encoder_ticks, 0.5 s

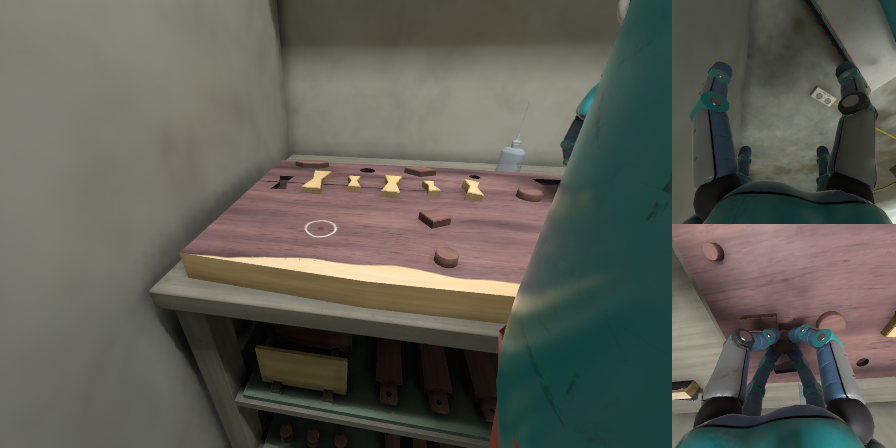R joints -50 50 59 115 74 -105 3, 75 -645 896, -2 0 -100, 90 -43 -2, 16, tips 0 -15 123, 16 0 123, 0 14 123, -14 0 124. L joints -11 32 -55 56 -162 23 -49, 44 374 378, 0 0 -100, 0 -100 0, 126, tips 0 73 123, 73 0 123, 0 -73 123, -73 0 123. Torso joints 423. Base. Head -52 30. Camera 132 -71 1040, 53 -68 -50, -79 -61 0
1476,2622,2724,3356,2894,857,2086,16,0,-15,123,16,0,123,0,14,123,-14,0,124,1922,2410,1421,2684,206,2312,1486,126,0,73,123,73,0,123,0,-73,123,-73,0,123,423,0,0,2048,1456,2392

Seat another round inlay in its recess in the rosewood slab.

1623,2831,2541,3215,2929,928,2197,1,0,-5,118,2,0,116,0,-1,115,1,0,116,1921,2410,1421,2685,206,2313,1486,126,0,73,123,73,0,123,0,-73,123,-73,0,123,423,0,0,2048,1456,2392
